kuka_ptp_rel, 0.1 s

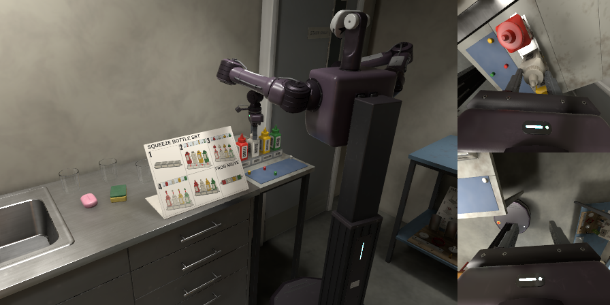R joints 130 53 -132 124 -71 14 -41, 402 -240 207, 0 0 -100, 26 -97 0, 64. L joints 105 34 -115 97 -72 11 44, 500 166 154, 0 0 -100, 96 -29 0, 47. Torso joints 872. Base. Camera -947 912 751, 85 -36 -39, -38 -92 1

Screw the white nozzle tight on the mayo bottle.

R: PTP_REL {A1 -0.06, A2 -0.03, A3 -0.01, A4 0.00, A5 0.05, A6 -0.06, A7 0.03}
L: PTP_REL {A1 0.29, A2 0.00, A3 -0.51, A4 0.19, A5 0.43, A6 0.00, A7 12.06}
